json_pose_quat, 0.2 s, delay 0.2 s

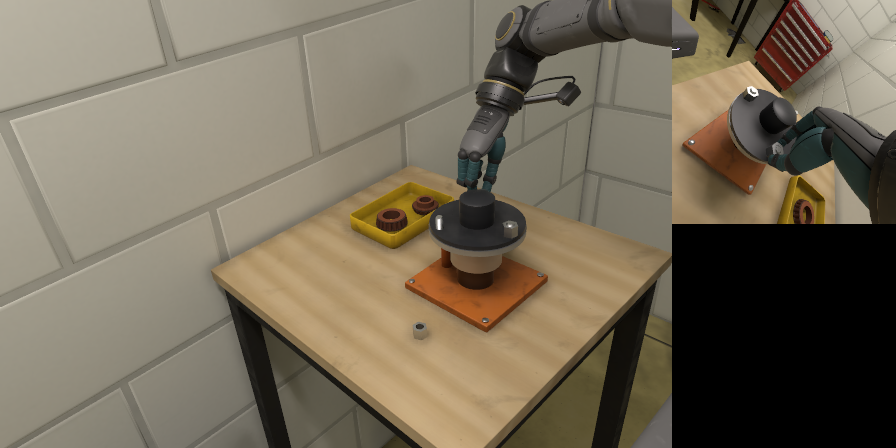R 474 -4 126, -1 0 -100, 3 100 0, 4, tips 12 27 104, 13 51 105, 5 36 60. Base. Camera 67 562 504, 69 -52 -51, -65 -75 -12
{"arm": {"position": [0.474, -0.004, 0.126], "rotation": [0.003, -0.014, -1.000, -0.001], "gripper": 0.004, "thumb": [0.012, 0.027, 0.104], "index": [0.013, 0.051, 0.105], "middle": [0.005, 0.036, 0.060]}, "base": [0.000, 0.000, 0.000]}

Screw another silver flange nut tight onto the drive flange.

{"arm": {"position": [0.474, -0.005, 0.127], "rotation": [0.003, -0.232, -0.973, -0.001], "gripper": 0.000, "thumb": [0.015, 0.045, 0.097], "index": [0.016, 0.033, 0.098], "middle": [0.006, 0.037, 0.056]}}
